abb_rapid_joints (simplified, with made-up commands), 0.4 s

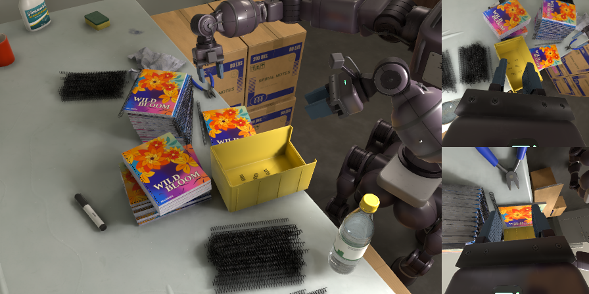R joints 5 76 25 79 -83 90 -79, 513 -670 91, 16 35 -92, -90 43 0, 56. L joints 96 19 -40 96 -132 74 26, 671 -195 339, 48 -67 -56, -82 -57 -2, 32. Torso joints 153. Camera 1334 124 939, -51 -46 -73, -68 73 1
T_ROB_R: MoveAbsJ [4.9,75.7,24.6,79.1,-82.9,89.9,-79.1], v10, fine, tool0;
T_ROB_R: g_MoveTo 56.0;
T_ROB_L: MoveAbsJ [95.9,19.0,-39.7,95.6,-131.9,74.1,25.8], v10, fine, tool0;
T_ROB_L: g_MoveTo 31.5;
Set_torso [153.0];

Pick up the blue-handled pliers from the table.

T_ROB_R: MoveAbsJ [5.7,73.5,21.6,77.7,-84.5,87.3,-81.2], v100, fine, tool0;
T_ROB_R: g_MoveTo 45.5;
